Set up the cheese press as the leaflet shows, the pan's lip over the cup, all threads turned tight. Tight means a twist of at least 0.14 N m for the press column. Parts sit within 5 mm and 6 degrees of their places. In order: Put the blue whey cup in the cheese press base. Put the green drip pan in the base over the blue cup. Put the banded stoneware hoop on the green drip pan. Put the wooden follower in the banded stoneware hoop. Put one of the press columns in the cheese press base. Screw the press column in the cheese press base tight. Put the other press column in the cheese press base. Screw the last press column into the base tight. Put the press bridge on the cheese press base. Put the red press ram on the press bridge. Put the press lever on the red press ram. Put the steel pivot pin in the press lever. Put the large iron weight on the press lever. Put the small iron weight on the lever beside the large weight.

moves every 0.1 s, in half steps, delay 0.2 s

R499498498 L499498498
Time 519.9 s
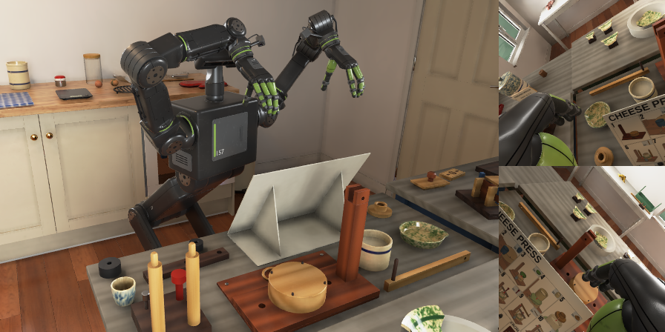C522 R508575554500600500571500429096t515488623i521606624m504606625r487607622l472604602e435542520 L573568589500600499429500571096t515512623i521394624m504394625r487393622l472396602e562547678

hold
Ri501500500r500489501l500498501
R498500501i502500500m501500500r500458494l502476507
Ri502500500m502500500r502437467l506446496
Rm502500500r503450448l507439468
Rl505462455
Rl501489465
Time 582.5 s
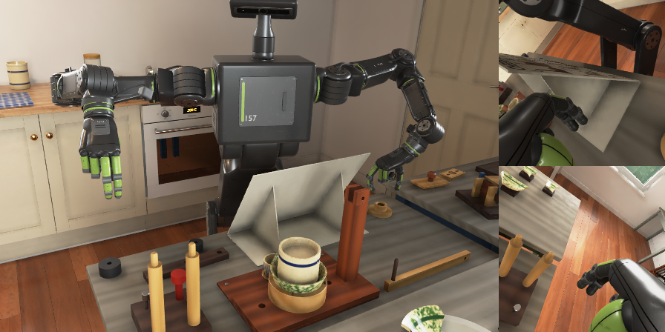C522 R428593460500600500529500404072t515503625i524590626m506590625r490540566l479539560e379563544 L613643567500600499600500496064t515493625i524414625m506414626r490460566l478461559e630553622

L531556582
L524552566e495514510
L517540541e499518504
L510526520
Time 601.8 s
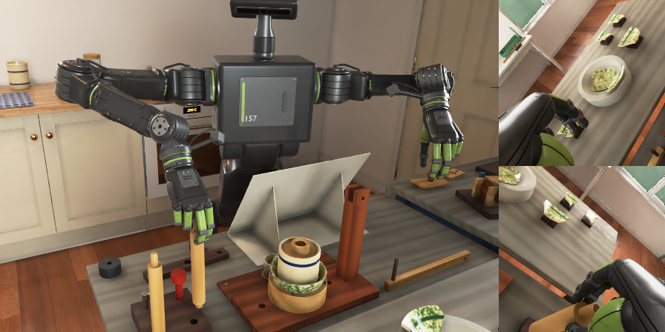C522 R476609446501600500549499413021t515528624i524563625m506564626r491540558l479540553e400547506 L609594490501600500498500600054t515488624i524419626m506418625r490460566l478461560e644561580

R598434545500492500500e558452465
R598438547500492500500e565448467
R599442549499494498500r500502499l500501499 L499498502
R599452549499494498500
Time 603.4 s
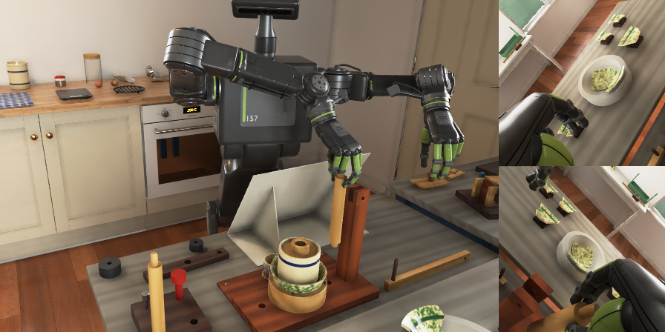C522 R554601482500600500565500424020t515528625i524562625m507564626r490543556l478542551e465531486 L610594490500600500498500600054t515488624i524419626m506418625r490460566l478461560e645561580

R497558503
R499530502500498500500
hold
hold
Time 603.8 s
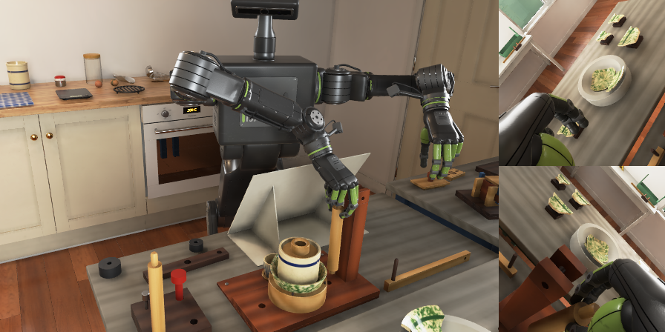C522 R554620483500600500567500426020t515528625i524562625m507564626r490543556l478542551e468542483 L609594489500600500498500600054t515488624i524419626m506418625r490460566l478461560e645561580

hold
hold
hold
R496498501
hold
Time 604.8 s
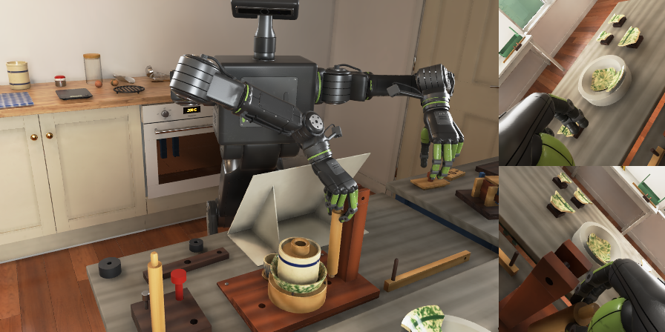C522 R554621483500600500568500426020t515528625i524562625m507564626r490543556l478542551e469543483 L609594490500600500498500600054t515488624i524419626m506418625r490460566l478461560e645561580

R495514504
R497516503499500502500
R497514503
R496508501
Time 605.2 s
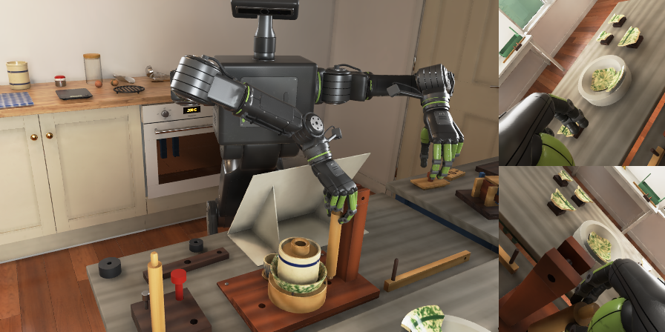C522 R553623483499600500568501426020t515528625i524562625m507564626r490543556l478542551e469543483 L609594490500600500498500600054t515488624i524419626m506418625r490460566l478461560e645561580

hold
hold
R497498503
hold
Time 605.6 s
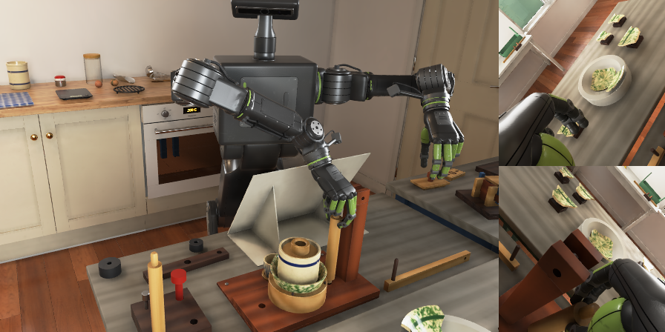C522 R553625483498600499568501426020t515528625i524562625m507564626r490543556l478542551e470545482 L609594490500600500498500600054t515488624i524419626m506418625r490460566l478461560e645561580

R497498505
R497500505
R499502504
R499504502
R496502501
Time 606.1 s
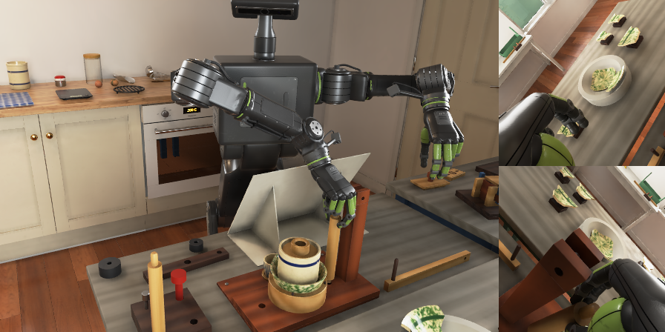C522 R553626483498600499568501426020t515528625i524562625m507564626r490543556l478542551e470545482 L609594490500600500498500600054t515488624i524419626m506418625r490460566l478461560e645561580

R496502501
R496504501
R497498503
hold
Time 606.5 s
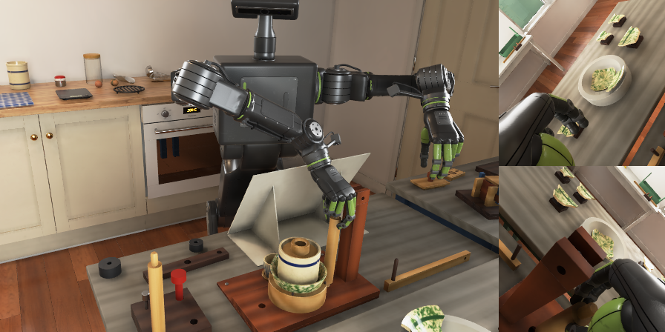C522 R553626483498600499568500426020t515528625i524562625m507564626r490543556l478542551e470546482 L609594490500600500498500600054t515488624i524419626m506418625r490460566l478461560e645561580

R498498501
Rt502518495m499489496
hold
hold
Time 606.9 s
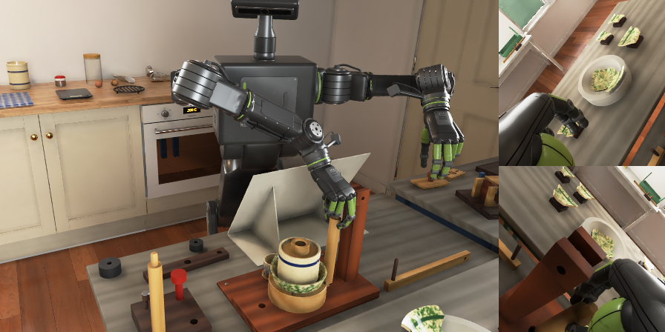C522 R553626483498600499568501426020t515528625i524562625m507564626r490543556l478542551e470545482 L609594489500600500498500600054t515488624i524419626m506418625r490460566l478461560e645561580

R498496501502500499500
R498492501505502496500
R498492499510502493500
R496496499514500491500
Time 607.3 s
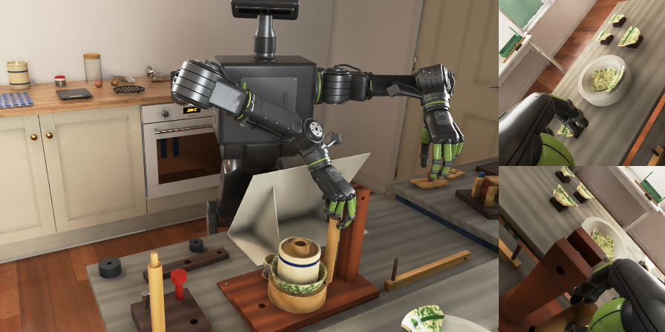C522 R553626483499600501567501426020t516528625i524562625m506564626r490543556l478542551e469545482 L609594490500600500498500600054t515488624i524419626m506418625r490460566l478461560e644561580

R495496497
hold
Ri498492497
hold
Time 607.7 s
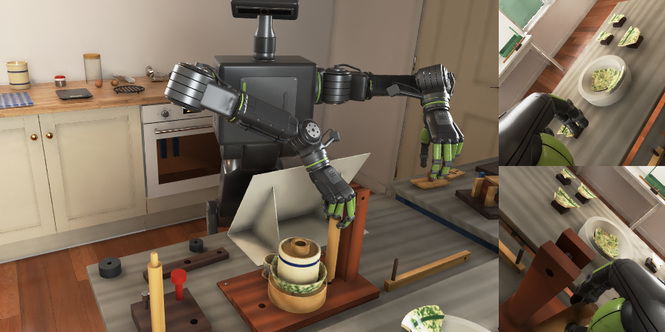C522 R553625483503600507567504426020t516528625i524562625m506564626r490543556l478542551e466547481 L609594489500600500498500600054t515488624i524419626m506418625r490460566l478461560e645561580

hold
hold
R497498503499500502500
R499498502495498504500
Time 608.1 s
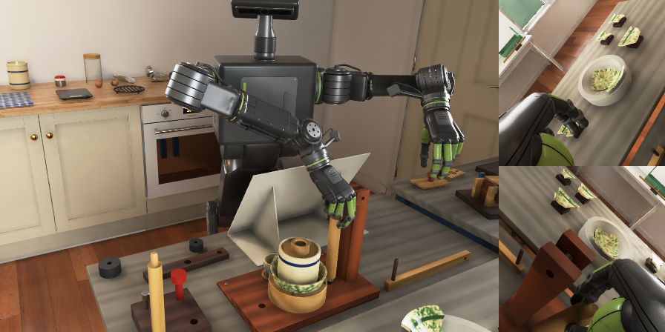C522 R553625483503600507567504426020t516528625i524562625m506564626r490543556l478542551e466547481 L610594490500600500498500600054t515488624i524419626m506418625r490460566l478461560e645561580

R499496502494498502500
R499496502
hold
hold
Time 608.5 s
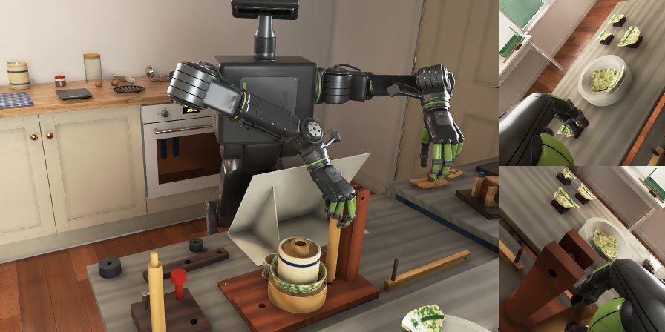C522 R553625483501600505568503427020t516528625i524562625m506564626r490543556l478542551e467546482 L609594490500600500498500600054t515488624i524419626m506418625r490460566l478461560e644561580

hold
R496500501
R494500500
R494502500
R496504501
R496504501
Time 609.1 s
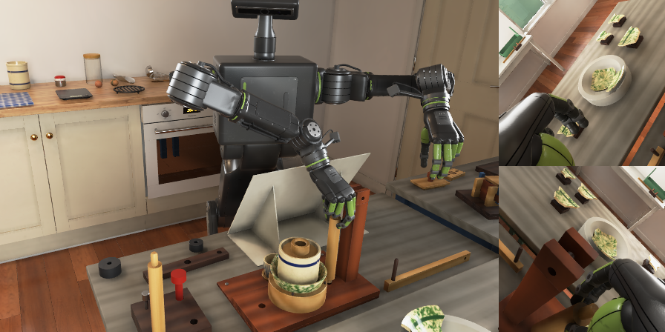C522 R553626483501600505568503427020t516528625i524562625m506564626r490543556l478542551e467546482 L609594490500600500498500600054t515488624i524419626m506418625r490460566l478461560e644561580

R498502501
R496496501
Rt500518495
hold
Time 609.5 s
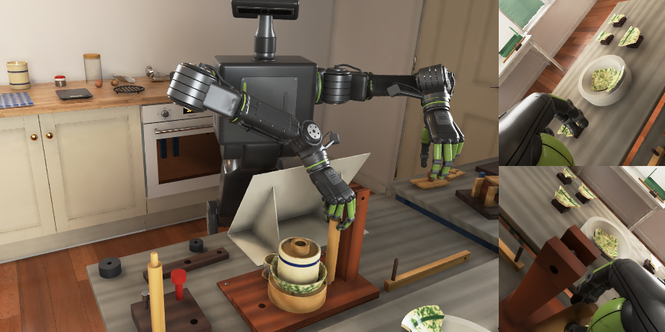C522 R553627483501600505568503427020t516528625i524562625m506563626r490543556l478542551e467547481 L610594490500600500498500600054t515488624i524419626m506418625r490460566l478461560e645561580

hold
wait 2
R496496501500544500500
R494494502500586500500t499521494i498490497m500488495
R494492502498600501500t500522493m500488494e564550505
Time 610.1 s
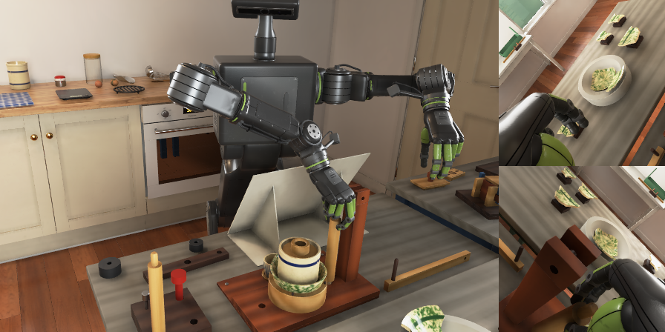C522 R553627483501600505565503424020t516528625i524562625m506563626r490543556l478542551e469547482 L609594490500600500498500600054t515488624i524419626m506418625r490460566l478461560e645561580

R495492504498594501500e553592503
R492492502500560500500e532570503
R492492502m499487494
Ri497489496
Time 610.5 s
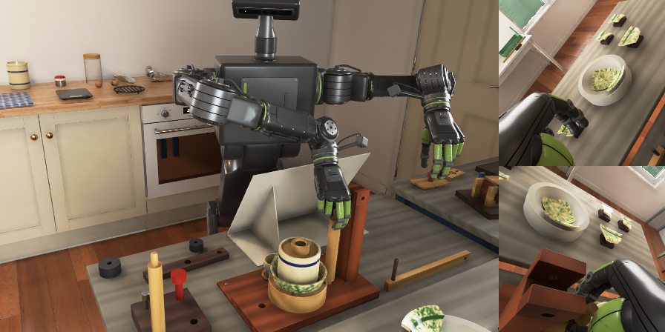C522 R553627483504600503501503400020t515529625i524562625m507564626r490543556l478542551e480561483 L610595489500600500498500600054t515488624i524419626m506418625r490460566l478461560e645562580

hold
R494492502499498502500t501516495i498492497m499490496
R496494501499494504500t500505499i500497499m500496499e507504502
R498498501502484506500t500499500i501501500m500501500e498514499
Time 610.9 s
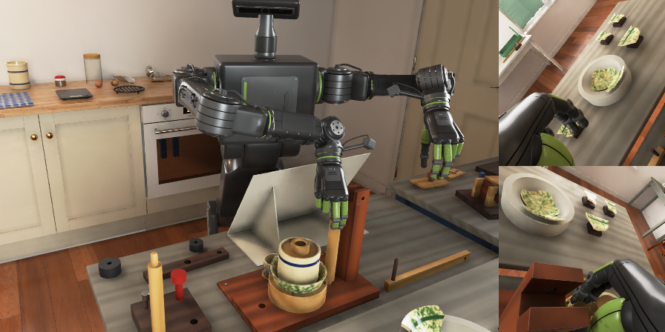C522 R553627483504600503497503400020t515529625i524563625m507564626r490543556l478542551e480561483 L610595489500600500498500600054t515488624i524419626m506418625r490460566l478461560e645561580

R498498499511462503500t500497500i500503500m501503500e464522490
R497500497522440497500t499495500i500505500m500505500
R496502495532428496500t499494499i499507500m500507499r500498504l500498504
R499502496533422498500t499497499m499504499r500499504l500499503
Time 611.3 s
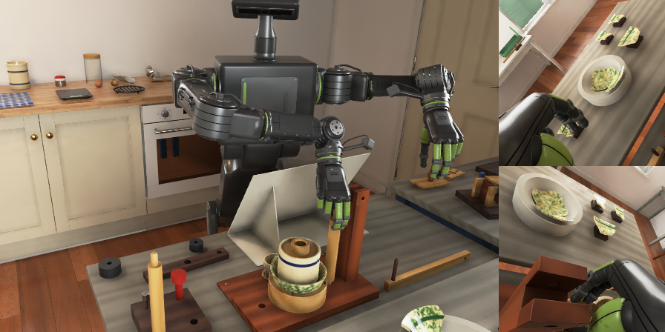C522 R553627483501600506511506401024t516526625i525565625m507566626r490543556l478542551e477564482 L609594490500600500498500600054t515488624i524419626m506418625r490460566l478461560e644561580

R502498499521418500500i499503500r500498507l501498506
R502498501508424500500t500501500m500499500l501500503
R501496502501452498500i500499500r500500503l500500503
Rr500500502l500500502
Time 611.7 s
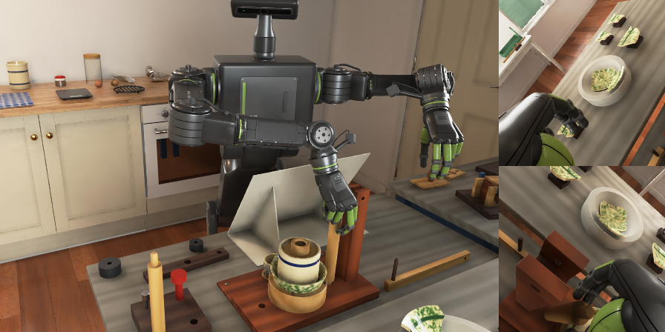C522 R553627482491596525563525426035t515522624i524571625m506572625r490541560l478540555e465566480 L609594489501600500498500600054t515488624i524419626m506418625r490460566l478461560e644561580

Rr500500502
hold
Rr500500501l500500501
hold
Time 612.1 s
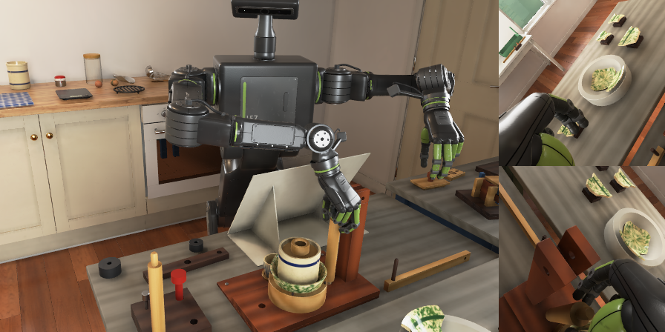C522 R553626482487596523577525441033t515523624i524571625m507571625r490541565l478540558e464566480 L609594490500600500498500600054t515488624i524419626m506418625r490460566l478461560e644561580

R497500503
Rl501499501
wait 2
Rt500510500i500495500m500495500
hold
Rt500504500i500495500m500495500
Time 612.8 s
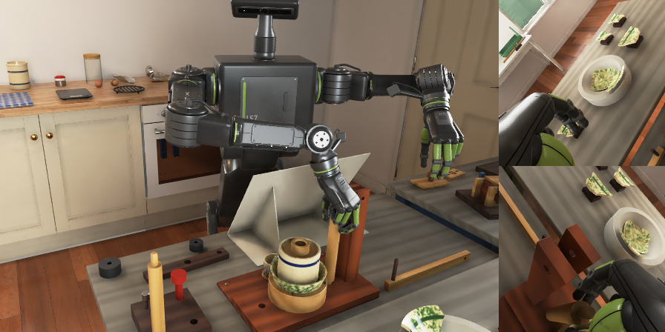C522 R553627483487596523577525441033t515523624i524570625m507571625r490541566l479539560e464566480 L609594490500600500498500600054t515488624i524419626m506418625r490460566l478461560e645561580

Rt500502499i500498499m500498499
Rt501511497i499494499m499495498r500500498l500501498
Rt502519494i498491498m499492497r500500497l500500497
R496498501498522501500t502521493i498490497m499491496l501500497
R496498499499564502500t502521493i499489496m500489496r500500497l501500497
R496498499500594500500r500500497
